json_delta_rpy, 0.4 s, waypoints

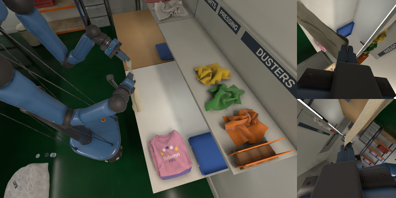R 489 -98 409, 35 88 -31, -68 1 -73, 3. L 493 28 407, 64 -49 -59, 68 -1 73, 5. Base. Camera 481 -612 1002, 10 50 -86, 97 -24 -3

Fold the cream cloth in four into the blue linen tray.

{"right": {"position": {"x": 1.0, "y": 1.9, "z": -4.5}, "rotation": {"roll": 3.6, "pitch": 0.9, "yaw": 4.1}, "grip": 0.06}, "left": {"position": {"x": -2.5, "y": 4.5, "z": -3.1}, "rotation": {"roll": 4.0, "pitch": 0.8, "yaw": 4.9}, "grip": 0.03}}
